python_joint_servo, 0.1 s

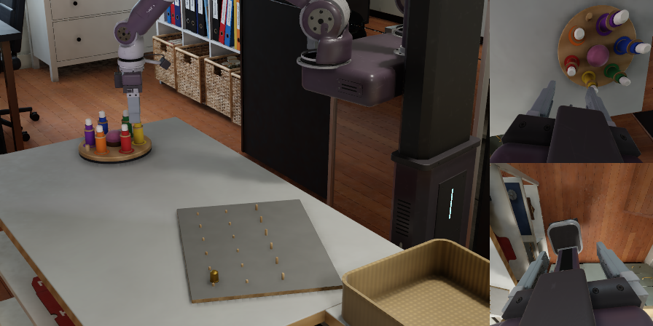R joints -14 5 30 121 0 24 14, 337 -127 213, -1 0 -100, 0 -100 0, 94. L joints 31 51 23 61 0 44 23, 498 448 122, 0 1 -100, 81 -59 -1, 60. Torso joints 803. Base. Camera -1084 1526 789, 67 -63 -39, -69 -73 -1
right.servo_j([-0.240, 0.091, 0.523, 2.112, 0.000, 0.417, 0.240])
right.gripper.move(0.094)
left.servo_j([0.545, 0.893, 0.397, 1.073, -0.007, 0.770, 0.397])
left.gripper.move(0.060)
torso.move(0.803)
base.move(0.000, 0.000, 0.000)

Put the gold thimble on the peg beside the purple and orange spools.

right.servo_j([-0.238, 0.078, 0.526, 2.127, -0.001, 0.410, 0.239])
left.servo_j([0.547, 0.873, 0.406, 1.092, -0.005, 0.758, 0.394])
base.move(-0.023, 0.024, 0.001)
